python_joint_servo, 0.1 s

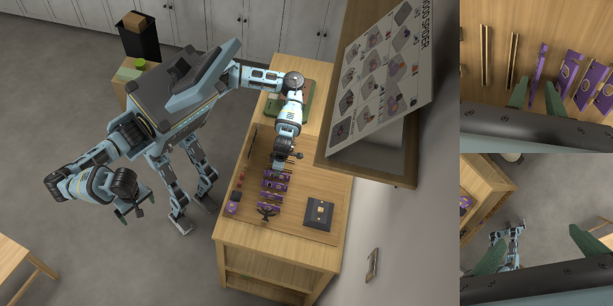R joints 170 77 -113 110 -66 115 -144, 356 -430 386, 1 1 -100, 0 -100 -1, 110. L joints 110 43 -98 104 86 -81 91, 488 202 91, -1 0 -100, 49 -87 0, 30. Torso joints 436. Base. Camera 1019 -601 1634, -41 38 -83, 69 72 -1
right.servo_j([2.965, 1.346, -1.970, 1.925, -1.154, 2.013, -2.509])
right.gripper.move(0.110)
left.servo_j([1.917, 0.743, -1.704, 1.807, 1.493, -1.410, 1.589])
left.gripper.move(0.030)
torso.move(0.436)
base.move(0.000, 0.000, 0.000)

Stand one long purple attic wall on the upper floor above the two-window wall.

left.servo_j([1.879, 0.737, -1.716, 1.792, 1.459, -1.380, 1.586])
